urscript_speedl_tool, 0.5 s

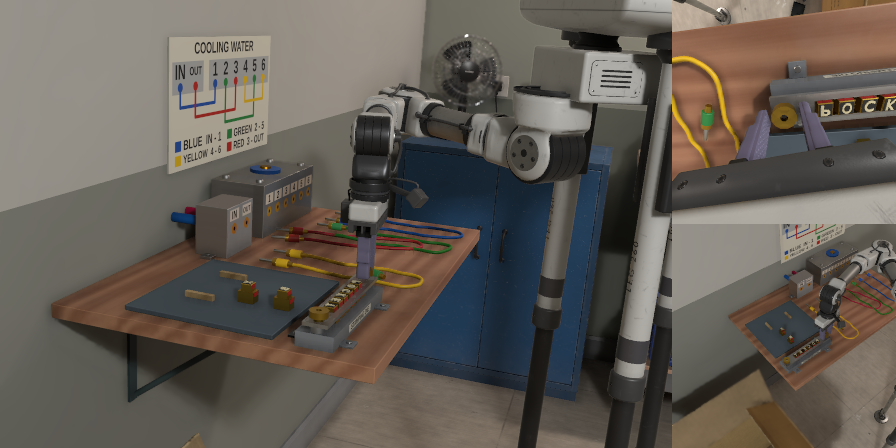R 73 412 1295, 1 100 0, -22 0 -98, 36. Base. Camera 470, 1 25 97, 100 -6 0

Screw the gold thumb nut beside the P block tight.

speedl(in_tool([0.000, 0.001, 0.000, 0.02, -0.01, -2.05]), a=5)
rq_move(171)
set_base([0.000, 0.000, 0.000])
